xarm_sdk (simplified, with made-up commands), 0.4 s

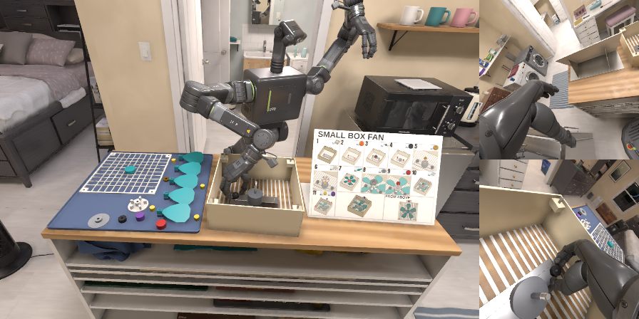R 485 -399 38, -1 0 -100, -3 -100 0, 30, tips 14 24 124, 23 69 125, 6 69 125, -10 42 60, -22 40 54. L 261 239 442, 0 0 -100, -100 0 0, 96, tips 15 12 123, 21 -106 124, 4 -106 125, -13 -107 122, -28 -104 102. Base. Camera 1128 -680 640, -76 35 -55, 40 92 3
right.set_servo_cartesian([484.8, -398.7, 38.2, -179.9, 0.5, -1.8])
right.set_gripper_position(261)
right.move_thumb(14.4, 24.0, 124.2)
right.move_index(23.3, 68.5, 125.4)
right.move_middle(5.9, 68.6, 125.4)
right.move_ring(-10.4, 41.8, 59.6)
right.move_little(-21.7, 39.8, 54.3)
left.set_servo_cartesian([261.1, 239.0, 442.4, 179.9, 0.0, -90.1])
left.set_gripper_position(850)
left.move_thumb(15.0, 12.0, 123.1)
left.move_index(21.1, -105.7, 124.2)
left.move_middle(4.0, -106.2, 125.3)
left.move_ring(-12.6, -106.9, 121.5)
left.move_little(-28.2, -104.4, 102.2)
base.move(0.0, 0.0, 0.0)

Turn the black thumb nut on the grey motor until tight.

right.set_servo_cartesian([484.3, -398.9, 37.7, -179.8, 0.3, 50.6])
right.set_gripper_position(258)
right.move_thumb(14.5, 24.4, 124.1)
right.move_index(23.1, 68.4, 125.4)
right.move_middle(5.9, 68.2, 125.4)
right.move_ring(-10.4, 41.9, 63.3)
right.move_little(-21.4, 39.9, 57.2)
left.set_servo_cartesian([261.6, 238.8, 442.0, 179.9, 0.1, -90.1])
